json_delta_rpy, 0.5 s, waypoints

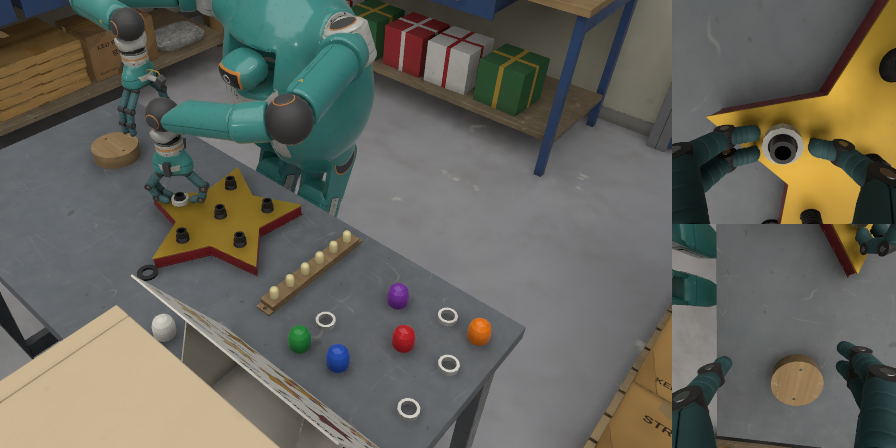R 354 -135 144, 0 0 -100, 97 22 0, 115, tips 0 -67 145, 12 65 147, -12 66 147. L 433 73 36, -1 1 -100, -56 83 1, 45, tips 0 32 129, 12 -30 130, -12 -31 130. Base. Camera 1034 1074 948, -57 -49 -66, -66 75 1

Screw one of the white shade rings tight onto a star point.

{"right": {"position": {"x": 0.0, "y": 0.0, "z": -0.3}, "thumb": {"thumb_x": 0.0, "thumb_y": 0.2, "thumb_z": 0.0}, "index": {"index_x": 0.0, "index_y": -0.1, "index_z": -0.1}, "middle": {"middle_x": 0.0, "middle_y": -0.2, "middle_z": -0.8}}, "left": {"position": {"x": 1.3, "y": 0.1, "z": 1.2}, "rotation": {"roll": 0.5, "pitch": -1.1, "yaw": 62.5}, "thumb": {"thumb_x": 0.0, "thumb_y": 0.0, "thumb_z": 0.1}, "index": {"index_x": 0.0, "index_y": -0.2, "index_z": -0.1}, "middle": {"middle_x": 0.0, "middle_y": -0.3, "middle_z": -0.1}}, "base": {"forward": 0.1, "left": 0.0, "turn_left": 0.0}}
